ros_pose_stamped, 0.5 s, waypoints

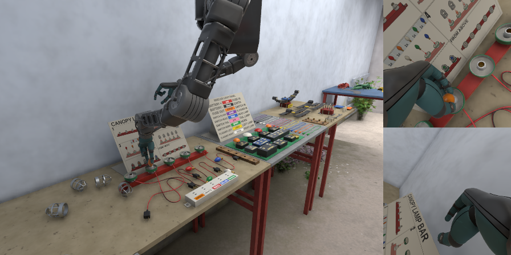R 318 -273 327, 57 10 -81, 80 15 58, 16, tips 15 25 125, 15 69 126, 7 44 74, -10 40 66. L 350 -2 85, -14 32 -94, -36 86 35, 17, tips 16 -31 124, 24 -61 125, 5 -64 125, -10 -43 55. Base. Camera 189 993 588, -4 -95 -32, -100 5 -2
right_pose: {position: {x: 0.3181, y: -0.2728, z: 0.3270}, orientation: {x: 0.609, y: 0.732, z: 0.232, w: 0.199}}
right_gripper: {position: 0.0162}
right_thumb: {thumb_x: 0.0149, thumb_y: 0.0249, thumb_z: 0.1246}
right_index: {index_x: 0.0150, index_y: 0.0687, index_z: 0.1256}
right_middle: {middle_x: 0.0067, middle_y: 0.0436, middle_z: 0.0739}
right_ring: {ring_x: -0.0100, ring_y: 0.0403, ring_z: 0.0662}
left_pose: {position: {x: 0.3500, y: -0.0024, z: 0.0850}, orientation: {x: 0.196, y: -0.964, z: -0.174, w: 0.039}}
left_gripper: {position: 0.0169}
left_thumb: {thumb_x: 0.0158, thumb_y: -0.0306, thumb_z: 0.1241}
left_index: {index_x: 0.0243, index_y: -0.0608, index_z: 0.1246}
left_middle: {middle_x: 0.0053, middle_y: -0.0642, middle_z: 0.1252}
left_ring: {ring_x: -0.0099, ring_y: -0.0429, ring_z: 0.0553}
base: {forward: 0.0000, left: 0.0000, turn_left: 0.000}

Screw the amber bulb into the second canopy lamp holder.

right_thumb: {thumb_x: 0.0149, thumb_y: 0.0245, thumb_z: 0.1243}
right_index: {index_x: 0.0150, index_y: 0.0684, index_z: 0.1251}
right_middle: {middle_x: 0.0066, middle_y: 0.0436, middle_z: 0.0737}
right_ring: {ring_x: -0.0100, ring_y: 0.0403, ring_z: 0.0663}
left_pose: {position: {x: 0.3481, y: -0.0009, z: 0.0850}, orientation: {x: -0.323, y: -0.931, z: -0.166, w: -0.050}}
left_gripper: {position: 0.0023}
left_thumb: {thumb_x: 0.0161, thumb_y: -0.0538, thumb_z: 0.1157}
left_index: {index_x: 0.0222, index_y: -0.0509, index_z: 0.1214}
left_middle: {middle_x: 0.0054, middle_y: -0.0518, middle_z: 0.1202}
left_ring: {ring_x: -0.0099, ring_y: -0.0427, ring_z: 0.0556}
